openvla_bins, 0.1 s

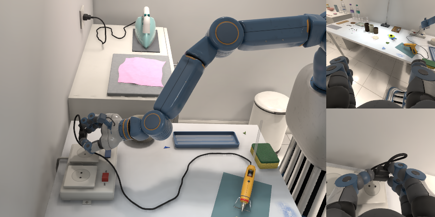R -220 75 1017, -94 13 33, 7 -83 55, 24, tips 0 -23 115, 17 22 117, -17 25 118. L 730 102 805, -85 50 -17, -48 -60 64, 115, tips 0 72 116, 15 -71 117, -15 -71 117. Camera 753, 7 -84 -54

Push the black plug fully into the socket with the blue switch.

127 128 129 121 129 134 21 128 128 128 128 128 128 128 128 128 128 128 128 128 128 128 255 128 128 128 128 128 128 128 128 128
